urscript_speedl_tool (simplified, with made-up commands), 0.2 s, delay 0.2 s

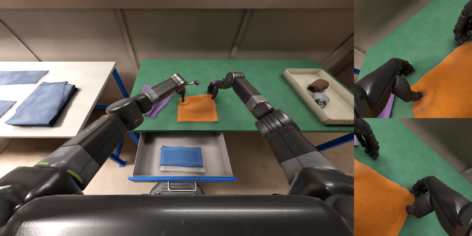R 233 576 593, -12 99 -6, -22 3 97, 39, tips 15 20 124, 21 74 125, 4 73 125, -13 74 121, -27 77 109. L 40 578 580, 12 99 -3, 1 -4 -100, 64, tips 15 -7 124, 21 -85 126, 4 -86 125, -13 -85 122, -28 -88 109. Base. Head 0 54. Camera 1415, 0 82 57, 100 0 0

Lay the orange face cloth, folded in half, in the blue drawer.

right: speedl(in_tool([0.009, -0.008, -0.056, 0.00, 0.00, 0.00]), a=5)
right: rq_move(88)
right: set_thumb([0.000, -0.017, -0.002])
right: set_index([0.000, 0.034, -0.005])
right: set_middle([0.000, 0.039, -0.004])
right: set_ring([0.000, 0.019, 0.000])
right: set_little([0.000, 0.013, 0.000])
left: speedl(in_tool([0.007, 0.007, -0.054, 0.00, 0.00, 0.00]), a=5)
left: rq_move(127)
left: set_thumb([0.003, -0.047, 0.000])
left: set_index([0.000, 0.030, 0.000])
left: set_middle([0.000, 0.019, -0.001])
left: set_ring([0.000, 0.010, 0.000])
left: set_little([0.000, 0.010, 0.000])
set_base([0.000, 0.000, 0.00])
set_head([0.00, 0.00])
